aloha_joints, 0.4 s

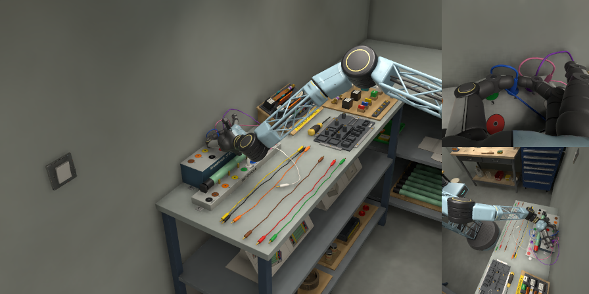R joints 22 79 45 77 25 -64 27, 1073 -79 120, 85 -46 -25, -43 -89 16, 4, tips 0 -15 156, 30 104 172, 0 12 159, -30 104 172. Torso joints 604. Base. Camera 141 1331 1099, 46 -71 -52, -86 -51 -7
[0.391, 1.371, 0.785, 1.341, 0.437, -1.117, 0.477, 0.02, 0.000, -0.015, 0.156, 0.030, 0.104, 0.172, 0.000, 0.012, 0.159, -0.030, 0.104, 0.172, 0.604, 0.000, 0.000, 0.000]

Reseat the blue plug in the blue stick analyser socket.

[0.393, 1.369, 0.782, 1.344, 0.437, -1.116, 0.478, 0.00, 0.000, 0.002, 0.147, 0.030, 0.096, 0.176, 0.000, -0.017, 0.140, -0.030, 0.099, 0.175, 0.604, 0.000, 0.000, 0.000]
